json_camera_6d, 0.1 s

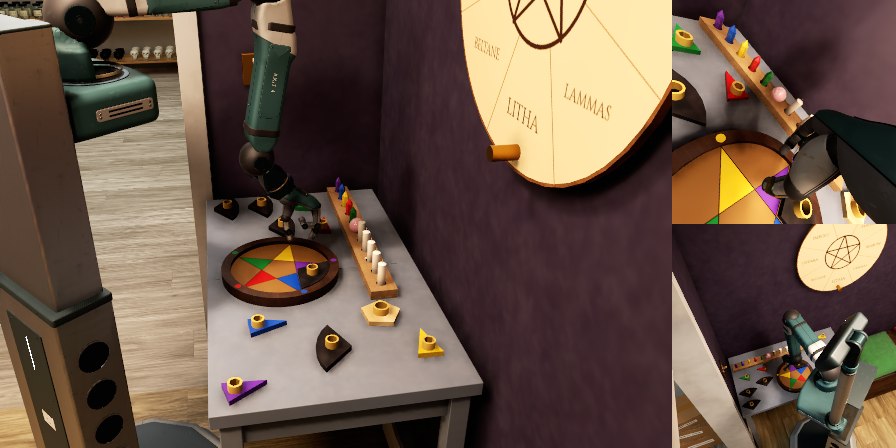R -81 25 1471, -6 89 44, 92 -12 37, 23, tips 15 20 125, 15 74 125, 6 43 74. Base. Camera 782, 1 -89 -46
{"arm": {"position": [-0.081, 0.025, 1.471], "rotation": [-0.379, -0.431, 0.819, 0.923, -0.117, 0.366], "gripper": 0.023, "thumb": [0.015, 0.020, 0.125], "index": [0.015, 0.074, 0.125], "middle": [0.006, 0.043, 0.074]}, "base": [0.000, 0.000, 0.000]}

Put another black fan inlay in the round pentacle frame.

{"arm": {"position": [-0.102, -0.002, 1.525], "rotation": [-0.385, -0.507, 0.771, 0.919, -0.130, 0.373], "gripper": 0.024, "thumb": [0.015, 0.020, 0.125], "index": [0.015, 0.074, 0.125], "middle": [0.006, 0.044, 0.074]}, "base": [0.000, 0.000, 0.000]}
